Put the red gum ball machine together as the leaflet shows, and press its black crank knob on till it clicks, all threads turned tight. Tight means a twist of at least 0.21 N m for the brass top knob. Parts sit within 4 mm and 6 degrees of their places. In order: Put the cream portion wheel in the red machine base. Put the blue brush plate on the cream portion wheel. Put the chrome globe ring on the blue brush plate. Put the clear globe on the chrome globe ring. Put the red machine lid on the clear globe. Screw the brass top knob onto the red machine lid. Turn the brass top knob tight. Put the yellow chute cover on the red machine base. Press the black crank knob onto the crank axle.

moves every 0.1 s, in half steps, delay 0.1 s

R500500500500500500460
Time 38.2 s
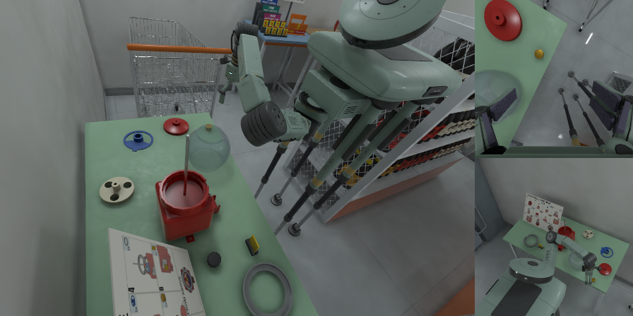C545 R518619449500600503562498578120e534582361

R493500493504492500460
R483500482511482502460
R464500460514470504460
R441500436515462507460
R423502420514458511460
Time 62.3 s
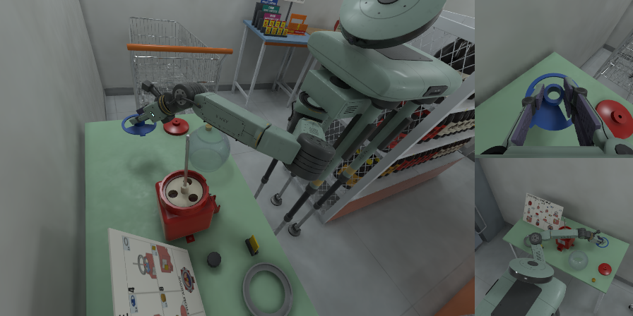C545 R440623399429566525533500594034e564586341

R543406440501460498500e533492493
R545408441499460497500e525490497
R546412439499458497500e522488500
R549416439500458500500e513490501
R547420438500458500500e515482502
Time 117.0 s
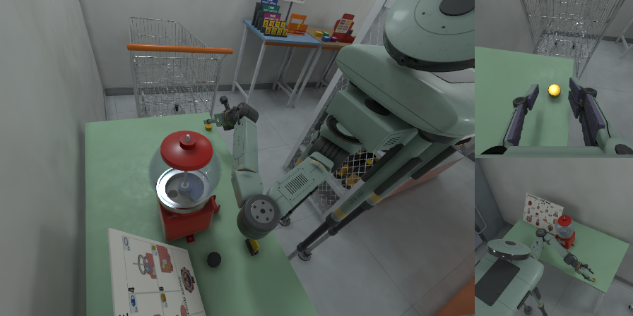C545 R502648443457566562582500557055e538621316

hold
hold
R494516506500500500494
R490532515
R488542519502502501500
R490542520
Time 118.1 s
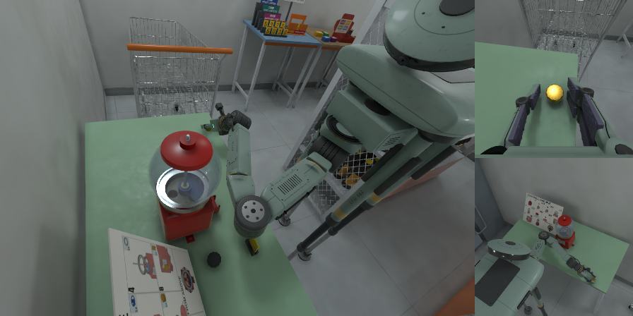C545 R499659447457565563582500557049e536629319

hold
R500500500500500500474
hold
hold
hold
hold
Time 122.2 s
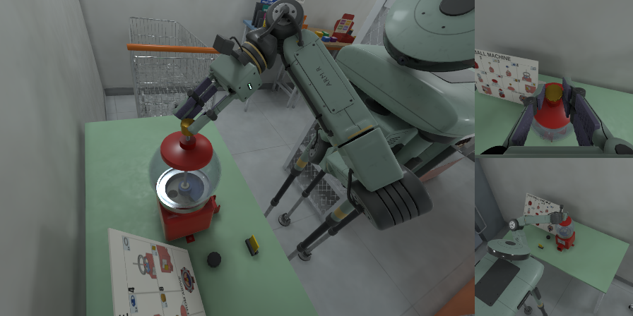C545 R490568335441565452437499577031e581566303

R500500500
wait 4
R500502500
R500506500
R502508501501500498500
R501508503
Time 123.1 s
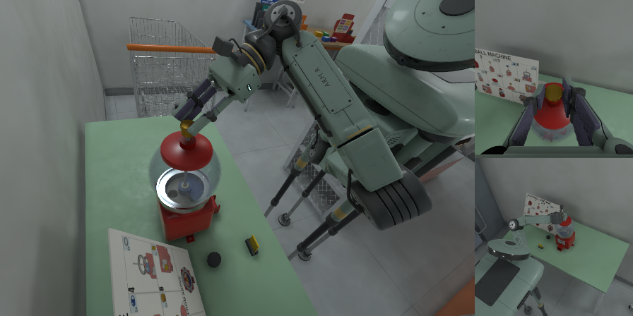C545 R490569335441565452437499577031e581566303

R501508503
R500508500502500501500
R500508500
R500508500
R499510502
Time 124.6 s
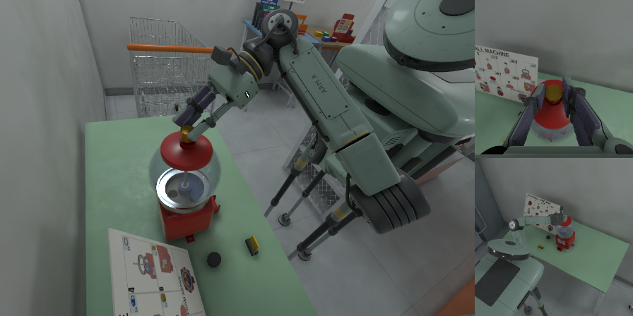C545 R490572335441566453437499577031e581568302

R502500501501532498500
R503500499500548500500
R503500499500558500500
R501500498500560500500
R501500498500562500500
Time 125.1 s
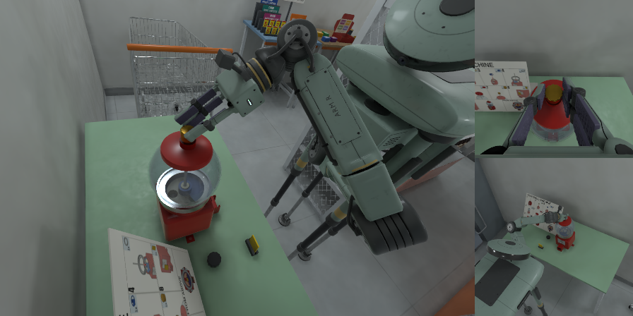C545 R490572335430566473463499593031e586579295

R501500498500562500500
R501500498500562500500e487574487
R501500498500562500500
R501500498500562500500
R499500497500562500500
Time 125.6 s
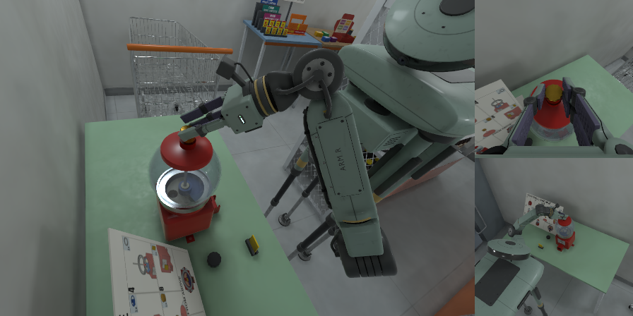C545 R491572334426566514517499598031e585599290

R498500499500562500500
R498500499500562500500
R498500499500562500500
R498500499500560500500e464486512
R498500499500560500500e482464510
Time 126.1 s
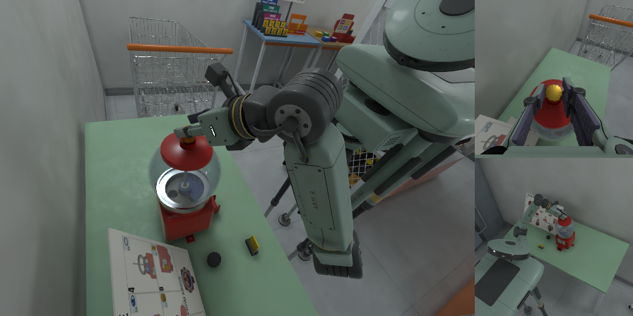C545 R490572333445566552568499573031e575606292

R498500499500556500500e486450510
R498500499500548500500e485448512
R498500499500536500500e485458512
R498500499500524500500e489466510
R500500500500512500500
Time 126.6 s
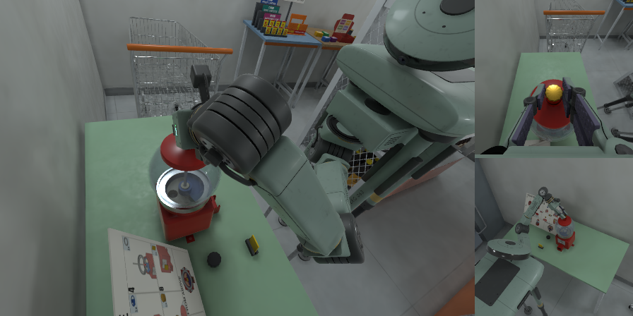C545 R490572333474565571594499535031e570595295

R500500500500504500500
hold
hold
R500500500500500500514
hold
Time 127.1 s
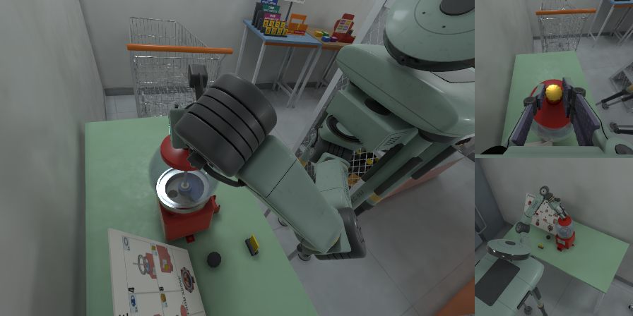C545 R490572333478565573595499530031e569593296

hold
hold
hold
hold
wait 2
R500502500502476489500
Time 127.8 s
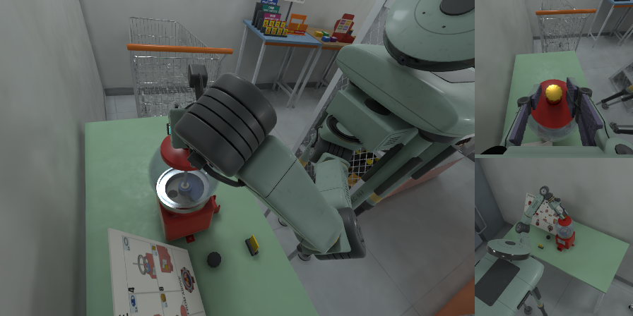C545 R490572333478565573595499530045e569593296

R502502501505448477500
R504502500507424467500
R504504500510410459500e592458485
R504504500512406455500
R503504502516404453500
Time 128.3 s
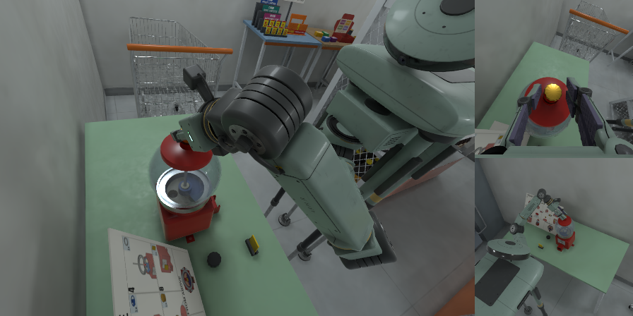C545 R490573333460569561568478570045e583589293

R502504501520402454500
R502504501522402455500e535440520
R502504501525402454500e492472512
R499502502526404455500e467486510
R498506503525404457500e459486512
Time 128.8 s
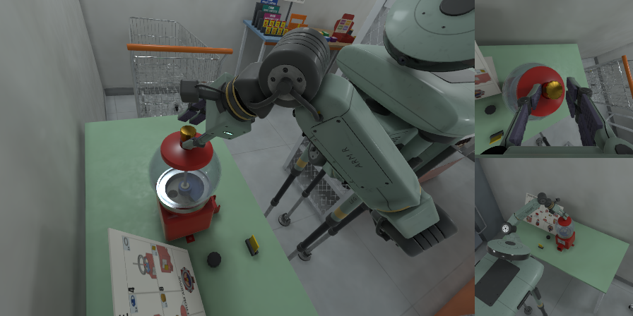C545 R491573334451580533479452585045e595574296

R498504503525400457500e461474520
R499502502526400460500e462468523
R499502502525398461500e459466526
R497504501522398462500e459464531
R497504501518400464500e458466532
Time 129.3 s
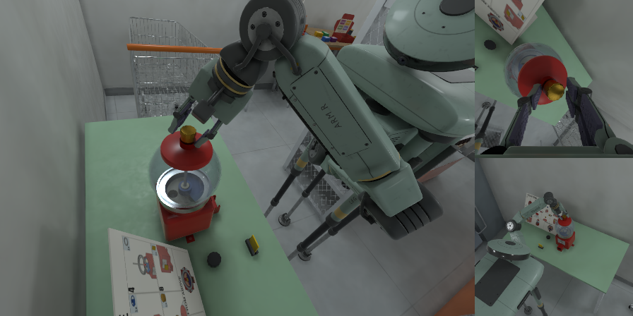C545 R490574334463592514411461522045e585567301

R497504501515398465500e456466536
R497504501513400465500
R497504501508408469500e463466540
R497502501504418474500e459484531
R498502499500436481500e462498519
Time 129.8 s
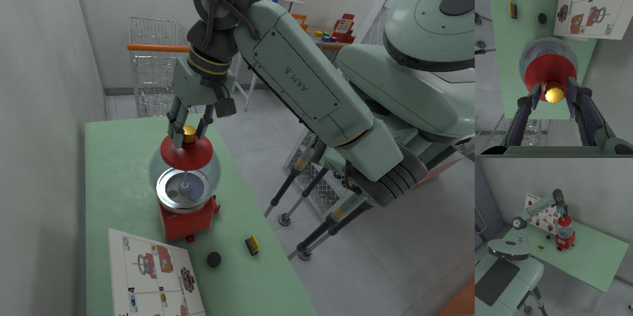C545 R490576334487599503422492438045e574558310

R498502499500456486500
R500500500500478493500e486502508
hold
hold
R500500500500500500500
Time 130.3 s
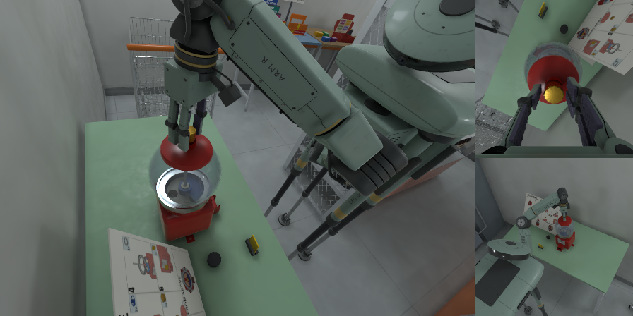C545 R489576334497600501447499415045e568558314

hold
R500502500500500500480
hold
hold
hold
hold
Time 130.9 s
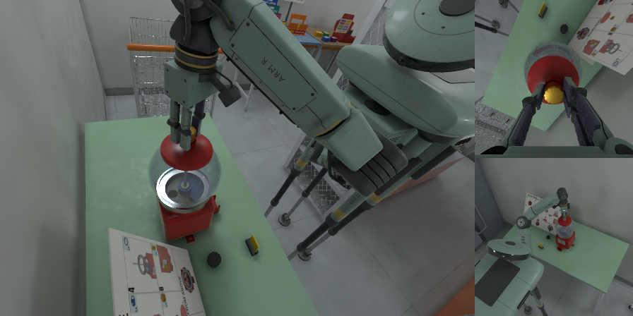C545 R489576334497600501447499415031e568558314

hold
R498498499500508500500
R498500499499546502500
R498500499497590501500e493510496
R498500499494614501500e497504498
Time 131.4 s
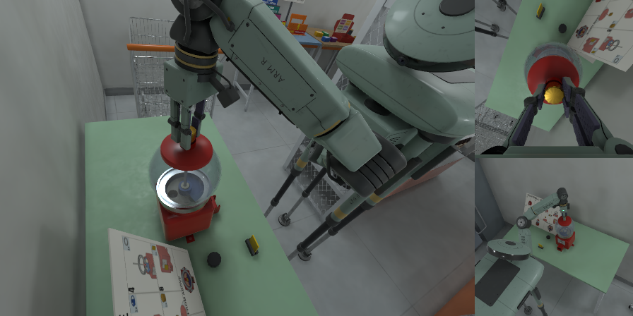C545 R489576334497600501437499422030e568559313

R500498500494616501500e500498500
R500498500496620502500e503498499
R500498500496618502500e503498499
R500498500496616502500e503500499
R500498500496618502500e503500499
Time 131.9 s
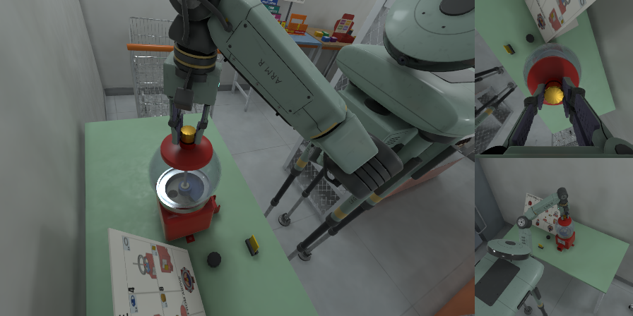C545 R489576334498600501401497515030e567559313

R500498500496620502500e503500499
R500498500496620502500e503500499
R500498500496620502500e500500500
R500498500496618500500e499498502
R500498500496618500500e499498502
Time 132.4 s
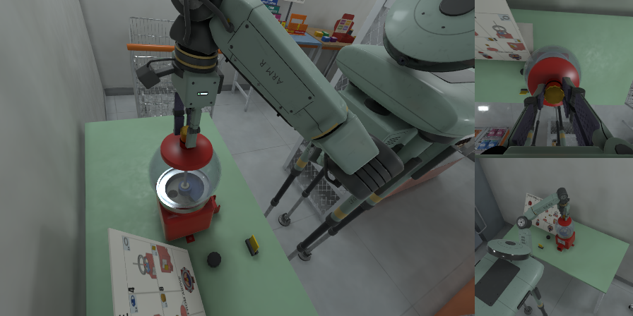C545 R489576334496600501465497593030e567560313

R502498501494618501500e499498502
R501498498494616501500e502498501
R501498498494618501500e502498501
R501498498494620501500e502498501
R501498498494618501500e502498501
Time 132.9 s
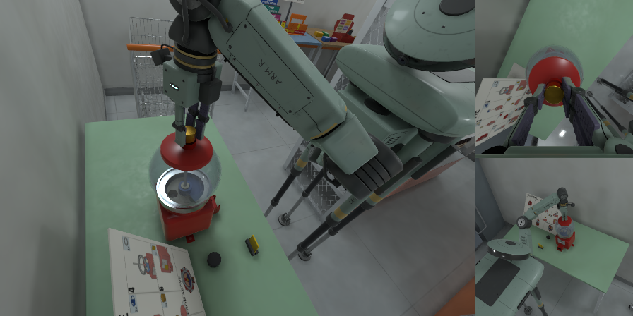C545 R489576334497600502564500577030e567559313

R501498498493618503500e502498501
R501498498495620504500e503498499
R501498498496618502500e503500499
R501498498496618502500e503498499
R499498497496620502500e503498499
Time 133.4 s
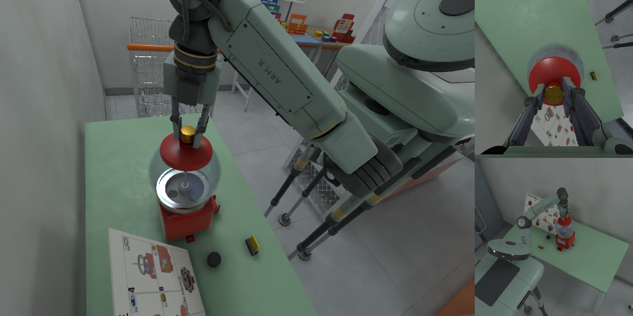C545 R489576335497600502599503483030e567559313

R499498497496618502500e502498501
R499498497494618501500e502500501
R499498497494616501500e500500500
R499498497494616501500e500498500
R498498499494608501500e501498503
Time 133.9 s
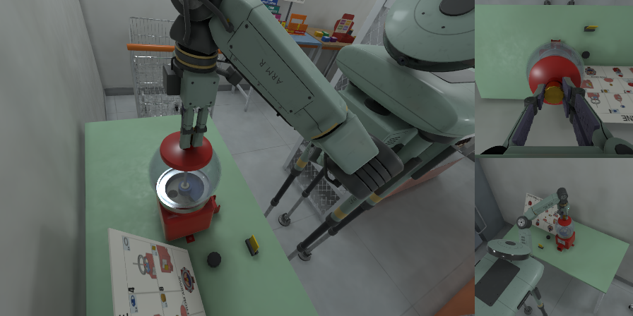C545 R489576334497600502533503406030e567559313

R498498499496574502500
R498498499497530501500
hold
hold
R498498499499500502510
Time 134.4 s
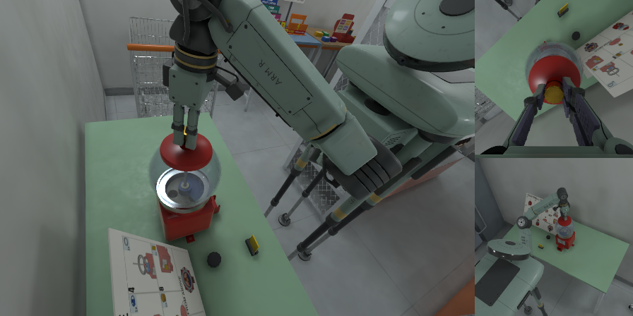C545 R489576334497600502481501402030e567560313

hold
hold
R500500500
R500500500500490500500
R500500500501452498500
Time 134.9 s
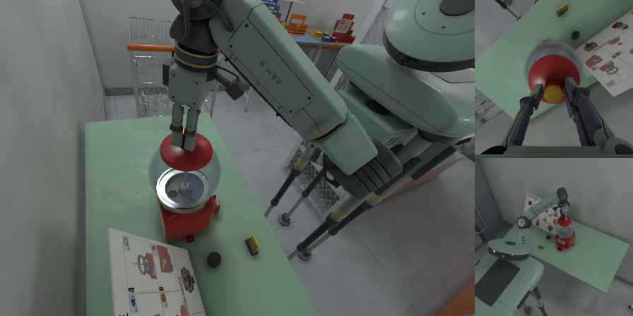C545 R489576334497600501481501402040e567560313

R500500500503410499500e508488505
R502500501503388499500e506492502
R502500501504382500500e503498499
R499500502504378500500e500498500
R499500502506382499500e499500502
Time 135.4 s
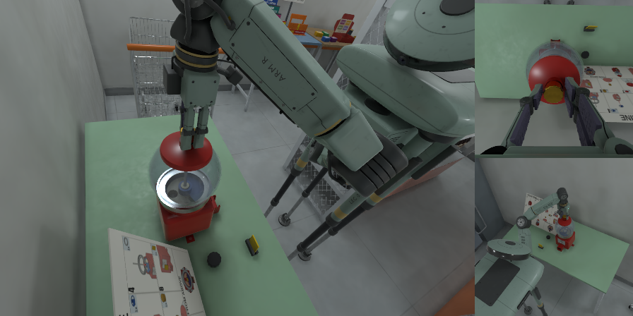C545 R489576334497600501553502415040e568558313

R499500502506382499500e499500502
R500500500503382499500e500500500
R500500500503382499500e500500500
R500500500504380500500e500500500
R500502500506382499500e500502500
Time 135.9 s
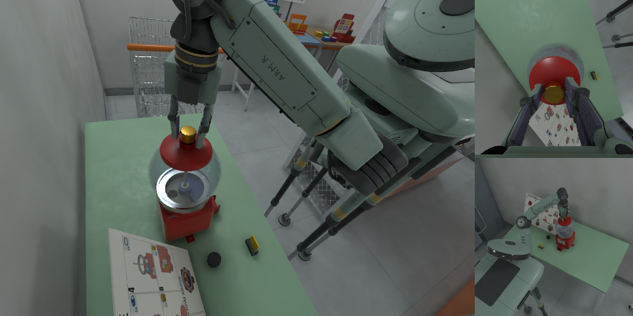C545 R489576335497600501600503505040e568558314

R501500498506382499500e498500499
R500500500503382499500e498500499
R500500500503380499500e500500500
R500500500504382500500e500500500
R500500500504384500500e500500500
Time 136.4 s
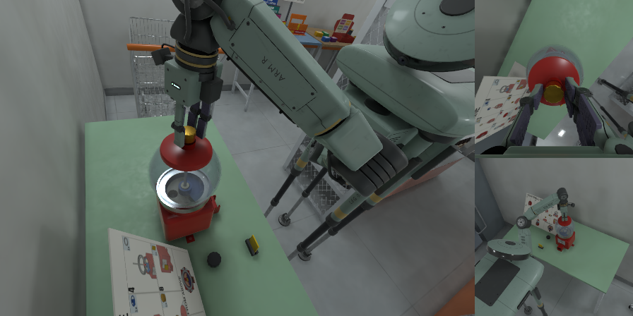C545 R489576335497600501544501590040e568558314

R500500500506382499500e500500500
R500500500506382499500e497500501
R500500500504378498500e500500500
R500500500503380499500e500500500
R500500500503384499500e500500500
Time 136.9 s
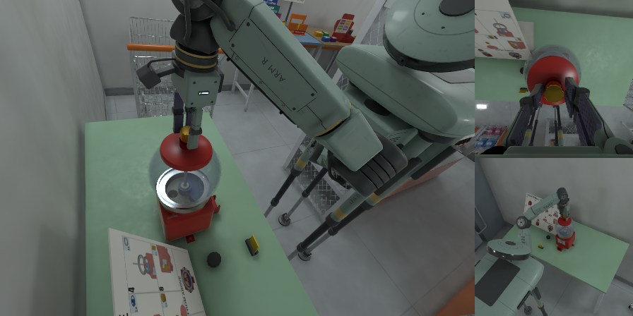C545 R489576334497600501443497582040e568558314

R500500500504382500500e500500500
R500500500506380499500e500500500
R500500500506382499500e500500500
R500500500503382499500e498500499
R500500500503380499500e498500499
